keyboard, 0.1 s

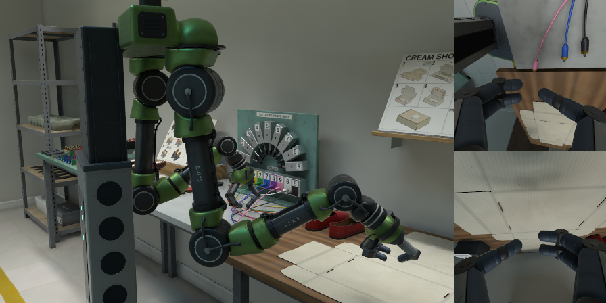R 412 440 979, 42 81 41, -70 0 72, 23, tips 0 -20 130, 12 20 130, -12 20 130. L 56 455 1446, 1 94 -33, 87 15 46, 23, tips 0 20 130, 12 -19 130, -12 -19 130. Base. Camera 564, 0 17 99, 100 1 0

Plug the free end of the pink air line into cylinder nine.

L> d1 f12 s3
